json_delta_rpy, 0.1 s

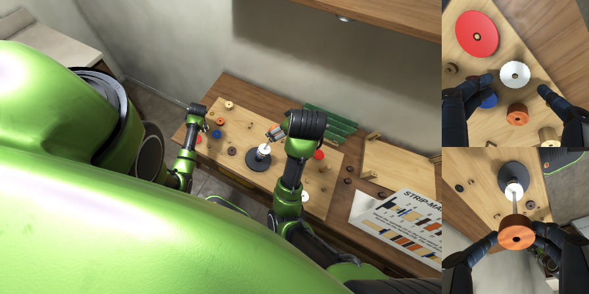R 466 -2 352, 11 30 -95, -94 35 0, 47, tips 0 -32 145, 12 32 147, -12 31 146. L 488 382 68, 6 -7 -100, 72 70 -1, 67, tips 0 42 145, 12 -41 146, -12 -41 147. Base. Camera 85 31 911, 35 20 -92, 50 -87 0

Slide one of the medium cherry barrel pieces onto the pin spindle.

{"right": {"grip": 0.26}}
